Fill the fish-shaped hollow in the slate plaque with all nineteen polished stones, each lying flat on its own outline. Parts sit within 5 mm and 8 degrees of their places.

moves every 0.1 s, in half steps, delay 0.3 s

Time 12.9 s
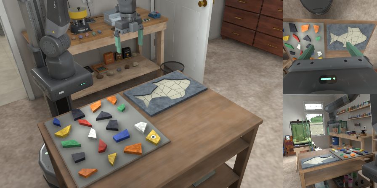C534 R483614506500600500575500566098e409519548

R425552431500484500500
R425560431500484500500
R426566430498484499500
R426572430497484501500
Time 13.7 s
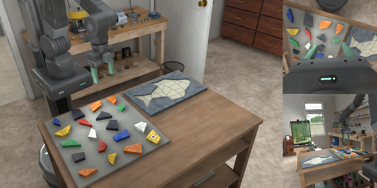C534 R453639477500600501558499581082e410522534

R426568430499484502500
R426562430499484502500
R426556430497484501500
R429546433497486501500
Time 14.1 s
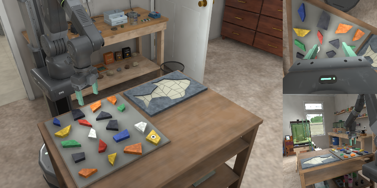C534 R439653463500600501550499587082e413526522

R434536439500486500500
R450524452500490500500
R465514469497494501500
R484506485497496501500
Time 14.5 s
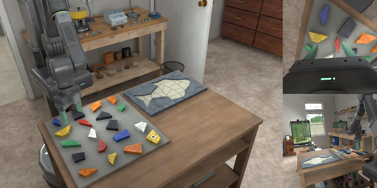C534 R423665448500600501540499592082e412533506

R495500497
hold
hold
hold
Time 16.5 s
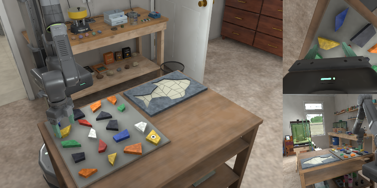C534 R417675443500600500535500593082e412540495

R501500503500500500460
R501500503500500500460
R499498502500500500460
R499498502500500500460
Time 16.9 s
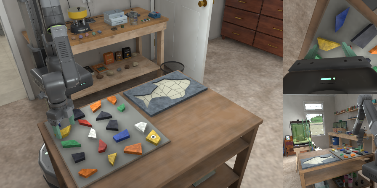C534 R417676443500600500535500593082e412540494

R499498502500500500490
R501498503500500500490
R501494503500500500490
R499488502
R499480502
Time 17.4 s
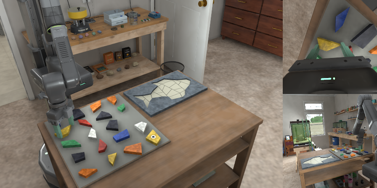C534 R417676443500600500535500593073e412540494

R499474502
R509472508499498502500
R527476522500492500500
R551482539500482500500
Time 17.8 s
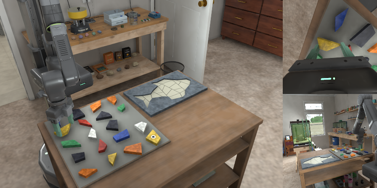C534 R417672443500600500535499593073e411538496

R577484558500472500500
R597484571500466500500
R604486578500462500500
R606490579501462498500
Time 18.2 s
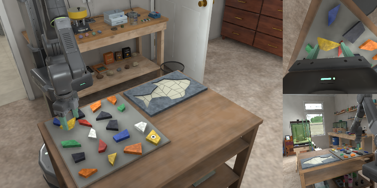C534 R428668450500600500523500597073e415535504

R606490579501462498500
R606492579501462498500
R606494579501462498500
R607496577501460498500
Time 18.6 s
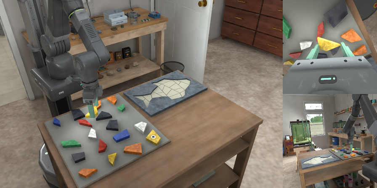C534 R448666465499600500499500600073e423533513

R607498577500460500500
R609500578500462500500
R606500579501462498500
R606500579501462498500
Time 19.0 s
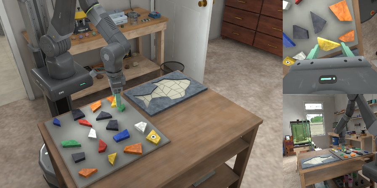C534 R471665482499600500470500595073e433533523

R607498577501462498500
R607500577501462498500
R606500576501462498500
R606502576501462498500
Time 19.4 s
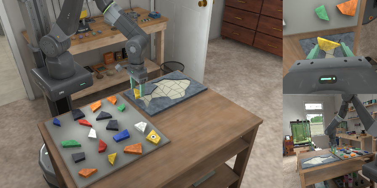C534 R495666499499600500444500583073e444537533

R606504576501462498500
R604506578501462498500
R604506578501462498500
R602508574501462498500
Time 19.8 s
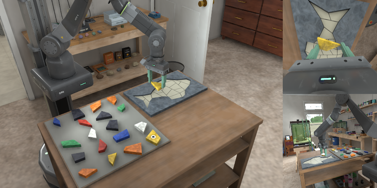C534 R518666515499600500423499563073e455543542

R599510572500464500500
R584512562500470500500
R559512545499478497500
R533510523499486497500
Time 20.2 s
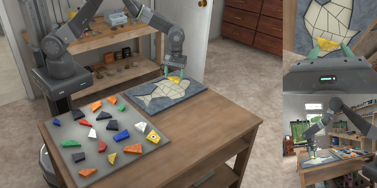C534 R541668532499600500408499539073e467555551

R512506507501494498500
hold
hold
R497498501
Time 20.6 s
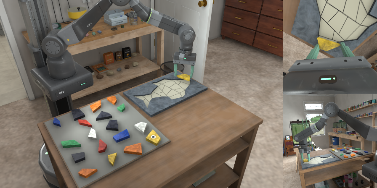C534 R553671541499600499403499524073e475565557

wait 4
R494496498
hold
hold
hold
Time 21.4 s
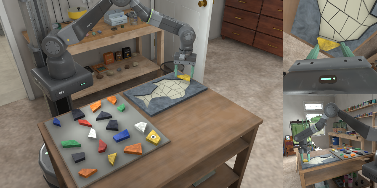C534 R553672541500600500403500524073e475565556

hold
R498500499
R498504499
R497508501
R497508501
R497508501
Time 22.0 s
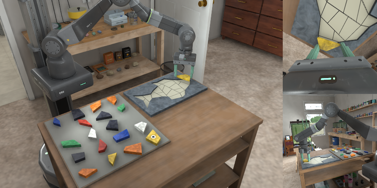C534 R553672540500600500403500524073e475565556

R497508501
R497508501
R497506501
R499502502
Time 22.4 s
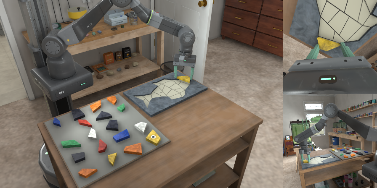C534 R553674540500600500403500524073e476567556

R499500502
R501500503
hold
R499498502
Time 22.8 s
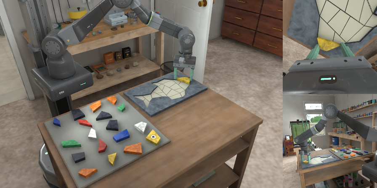C534 R553676540499600500403499525073e476567556

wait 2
R498498499500500500510
R498498499500500500505
hold
R497498501
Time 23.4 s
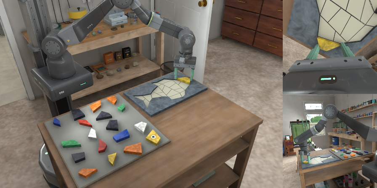C534 R553676541500600500403500524073e477568557

hold
hold
R497490501
R497474501
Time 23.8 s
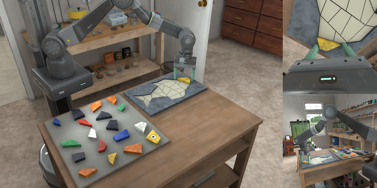C534 R553676541499600500403499525078e477568557

R491466492
R480466475500496500500
R460472451500492500500
R443474426500488500500
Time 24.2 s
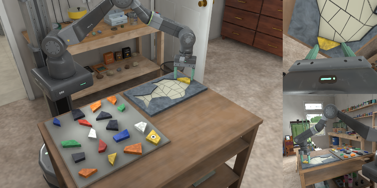C534 R553674541499600500403499525078e476567557

R430476408500486500500
R426480401500486500500
R422484399500486500500
R422488399500484500500
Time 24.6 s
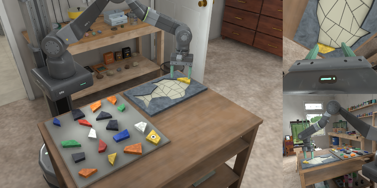C534 R546668531500600500402500519078e471559551

R424492400500484500500
R424496400500484500500
R424498400498484499500
R422498399498484499500
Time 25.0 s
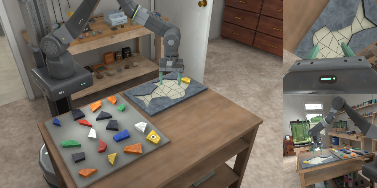C534 R530665509500600501400500508078e462551539

R422498399499486502500
R424498400499486502500
R424498400500484500500
R424500400498484499500
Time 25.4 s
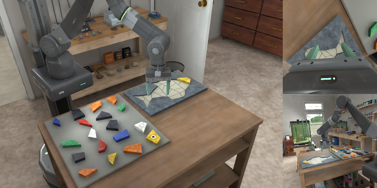C534 R511664484500600500400500494078e453547525

R424502400498484499500
R424506400500484500500
R426508401499486502500
R428508405499486502500
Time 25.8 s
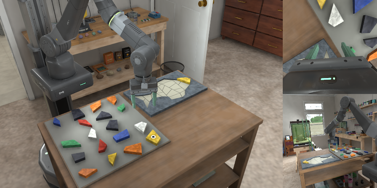C534 R497665464500600500401501484078e447546515

R439508421500488500500
R455510443498492499500
R474508467497494501500
R490502486
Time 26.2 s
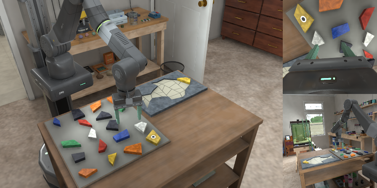C534 R481666443500600501404500473078e441549503

R498500499500500500500
hold
hold
hold
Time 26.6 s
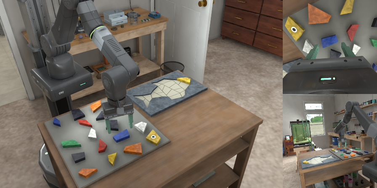C534 R475668434500600500405500468078e439552497

hold
R500498504
hold
R501498503
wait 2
R498512499500500500497
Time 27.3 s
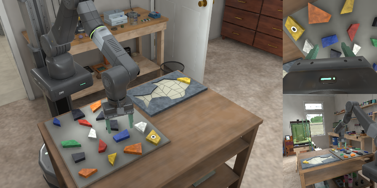C534 R475668434500600500405500468078e439552497

R498526496
R498528496
R497522501
R496518502
R499516502
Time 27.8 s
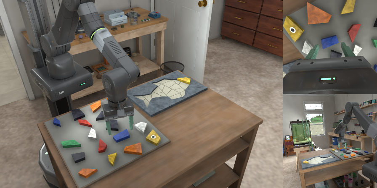C534 R475671434500600500405500468078e440553496

hold
R499502502
hold
hold
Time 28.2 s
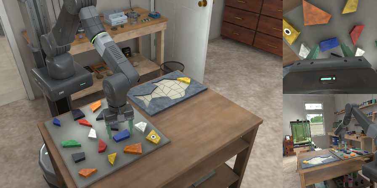C534 R475676434500600500405500468075e441556494

R499498502500500500460
R499498502500500500460
R500498500500500500460
R500498500500500500460
R499496502500500500490
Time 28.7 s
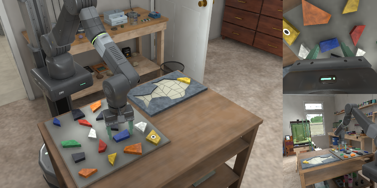C534 R475676434500600500405500468075e441556494

R499492502500500500490
R499484502498500499490
R499476502
R500470504
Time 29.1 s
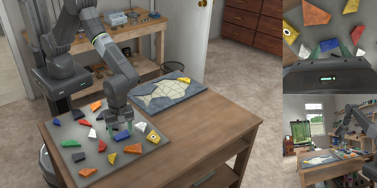C534 R475676434500600501405500468065e441556495

R513470517
R530472535500502500500
R551476561502504501500
R570480580500504500500
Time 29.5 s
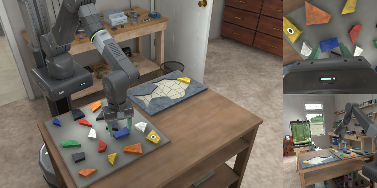C534 R475672434500600500405500468065e440553496

R583484593500506500500
R584490598500506500500
R584494598500506500500
R584498598500506500500
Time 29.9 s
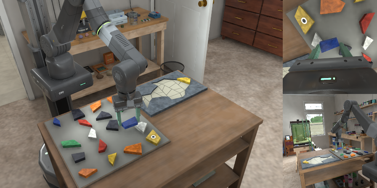C534 R488666448500600500404500471065e445549508

R584498598501506498500
R584500598501506498500
R583502597500506500500
R584504596500506500500
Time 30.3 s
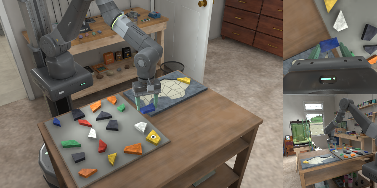C534 R507666470499600500403499476065e454550520

R583508593501506498500
R575514588501506498500
R556518569
R536518544501502498500
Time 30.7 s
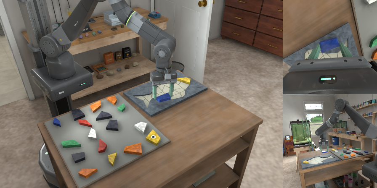C534 R526667491499600499402499480065e463554531

R518512521
R503506507
hold
hold
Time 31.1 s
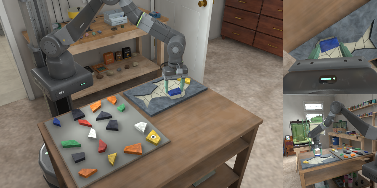C534 R537670503500600500402500483065e468559536

R498498499
hold
hold
hold
R496496500
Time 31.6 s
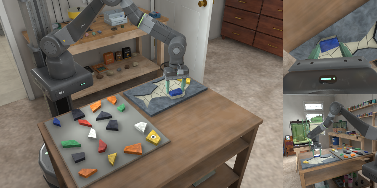C534 R538672504500600500401500483065e469559537

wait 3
R498500499
R498504499500502500500
R498506499
R498508499
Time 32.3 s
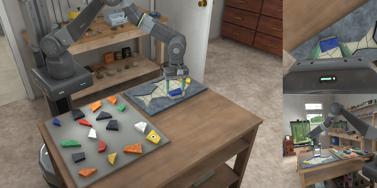C534 R537672504500600500401500483065e469559537

R498508499
R497508501
R497508501
R497506501
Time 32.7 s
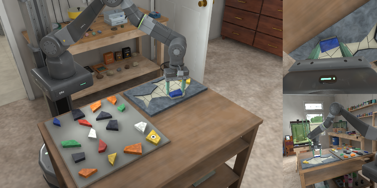C534 R538673504500600500401500484065e469560536

R497504501
R498502499
R497502498
hold
